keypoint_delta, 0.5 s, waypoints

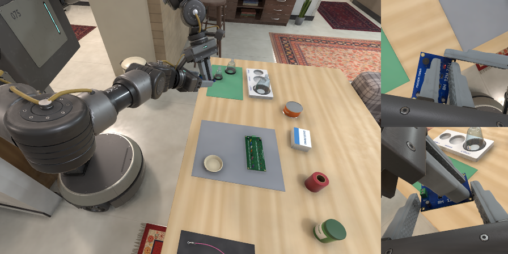R 48 393 579, 68 42 59, 66 0 -75, 69. L 66 384 573, 28 90 -33, -75 -1 -66, 13. Camera 536, 0 76 65, 100 -1 0

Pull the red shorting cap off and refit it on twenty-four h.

R500505493516501488498501497 L483460528501499499501499499
